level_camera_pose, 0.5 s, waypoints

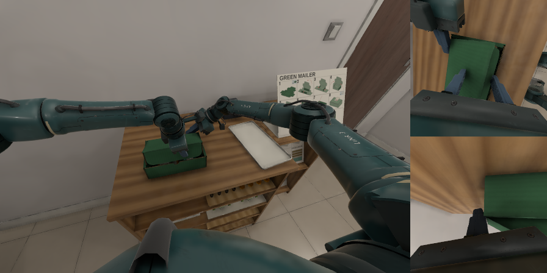R -76 436 510, -75 66 -4, 25 22 -94, 0. L -82 384 372, 7 93 36, 24 33 -91, 57. Base. Head -15 42. Camera 499, 0 67 74, 100 0 0
R481609378425566496525522406000 L480596343507593536524533409057 B500500500 E500500

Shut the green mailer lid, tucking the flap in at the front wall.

L480600341508594532524529407055
